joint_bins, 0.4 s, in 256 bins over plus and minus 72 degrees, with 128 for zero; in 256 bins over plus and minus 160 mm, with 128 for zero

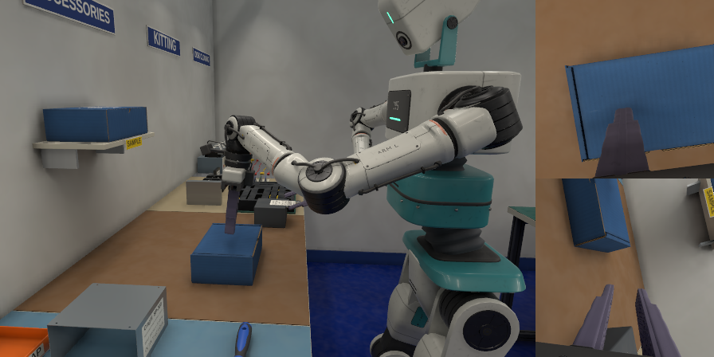R joints 64 74 -129 139 -54 -64 50, 402 -221 121, 92 25 -29, 37 -34 87, 30. L joints 64 7 -55 74 48 -104 50, 552 41 117, 12 0 -99, -1 -100 0, 0. Torso joints 390. Base. Camera 387 946 449, 7 -97 -21, -100 -8 1

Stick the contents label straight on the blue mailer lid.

105 146 136 122 103 124 119 60 142 124 132 93 135 127 105 53 128 128 128 128
